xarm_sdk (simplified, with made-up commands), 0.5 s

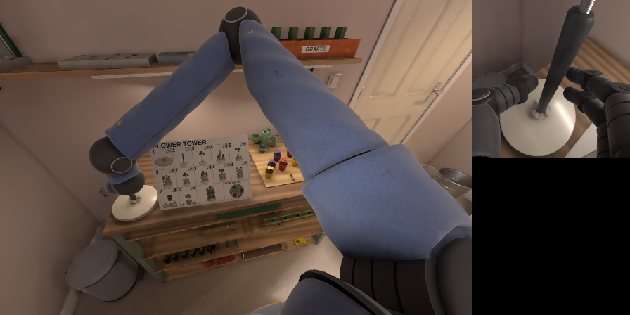R 728 187 172, 76 34 -56, 49 -86 15, 36, tips 0 -29 176, 15 29 178, -15 29 178. Base. Head -25 39. Camera 134 -38 648, 70 -33 -63, -42 -91 0
arm.set_servo_cartesian([728.3, 187.3, 172.1, 164.6, -54.6, 42.5])
arm.set_gripper_position(199)
arm.move_thumb(0.0, -29.5, 176.4)
arm.move_index(15.2, 28.5, 178.1)
arm.move_middle(-15.2, 28.7, 177.9)
base.move(0.0, 0.0, 0.0)
head.move(-25.0, 39.1)

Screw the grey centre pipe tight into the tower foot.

arm.set_servo_cartesian([732.9, 188.8, 256.8, 163.3, -28.9, 54.5])
arm.set_gripper_position(197)
arm.move_thumb(0.0, -28.9, 176.2)
arm.move_index(15.2, 28.7, 178.0)
arm.move_middle(-15.2, 28.8, 177.9)
head.move(-24.9, 39.1)
